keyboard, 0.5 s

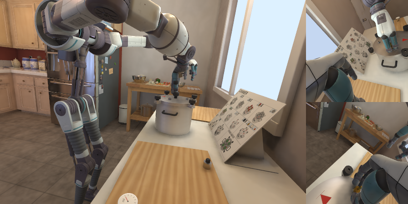R 146 140 895, -1 100 -6, 11 6 99, 20, tips 21 37 153, 33 78 155, 9 78 155. L 275 63 1115, -1 100 0, -45 0 89, 37, tips 21 -19 154, 21 -97 155, 9 -55 93. Base. Camera 1213, 2 24 97, 100 -8 0

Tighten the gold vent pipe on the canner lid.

R> d2 q54 L> x1
